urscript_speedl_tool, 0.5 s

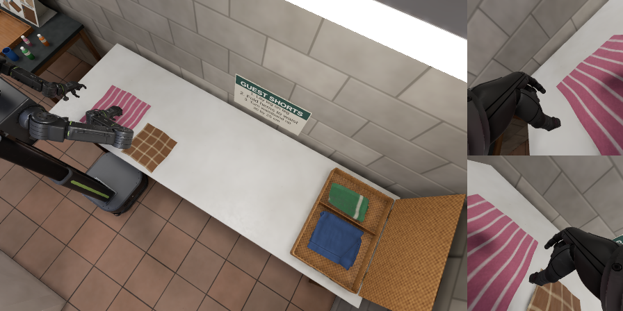R -678 1416 776, 8 99 12, 53 -14 84, 38, tips 13 4 105, 13 74 105, 5 37 62, -8 34 55, -18 33 50. L -930 1414 936, 8 99 12, -53 14 -84, 38, tips 12 -5 105, 12 -74 105, 5 -36 62, -8 -34 55, -18 -33 50. Base. Camera 1583, 3 94 34, 100 -3 0

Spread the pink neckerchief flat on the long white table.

speedl(in_tool([-0.031, 0.039, 0.113, 0.11, 0.01, -0.05]), a=5) # right
rq_move(134) # right
set_thumb([0.000, 0.000, 0.000]) # right
set_index([0.000, 0.000, 0.000]) # right
set_middle([0.000, 0.000, 0.000]) # right
set_ring([0.000, 0.000, 0.000]) # right
set_little([0.000, 0.000, 0.000]) # right
speedl(in_tool([0.027, -0.020, 0.110, -0.11, -0.01, -0.05]), a=5) # left
rq_move(136) # left
set_thumb([0.000, 0.000, 0.000]) # left
set_index([0.000, 0.000, 0.000]) # left
set_middle([0.000, 0.000, 0.000]) # left
set_ring([0.000, 0.000, 0.000]) # left
set_little([0.000, 0.000, 0.000]) # left
set_base([0.000, 0.000, 0.000])
